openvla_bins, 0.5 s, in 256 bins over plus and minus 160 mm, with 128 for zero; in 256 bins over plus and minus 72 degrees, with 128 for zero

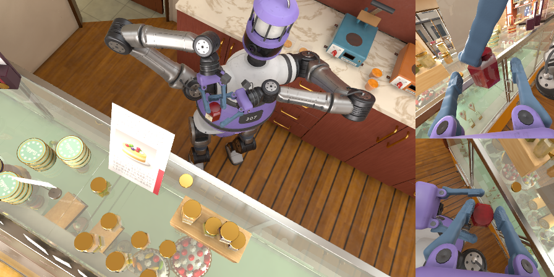R 26 -111 988, 14 86 49, -94 27 -21, 40. L 34 -99 1036, -93 36 -13, -38 -87 32, 96. Camera 2248, 10 -38 -92

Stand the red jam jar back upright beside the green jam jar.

124 145 112 129 126 124 78 172 111 135 128 128 128 254
